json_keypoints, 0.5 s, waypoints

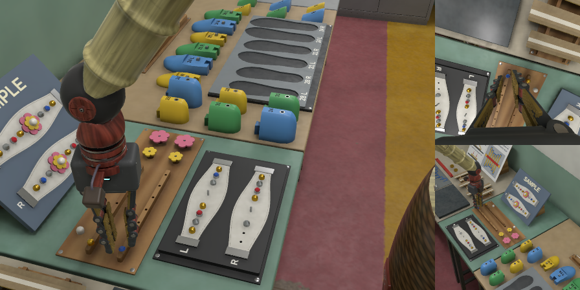R 642 57 55, 0 0 -100, 96 26 0, 21. Camera 362 523 651, 19 -77 -62, -97 -23 0
{"arm": {"points": [641.6, 56.8, 174.9, 621.9, 51.3, 54.8, 661.7, 62.2, 54.9]}}

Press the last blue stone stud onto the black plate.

{"arm": {"points": [642.0, 57.0, 165.3, 622.4, 51.6, 45.3, 662.1, 62.5, 45.3]}}
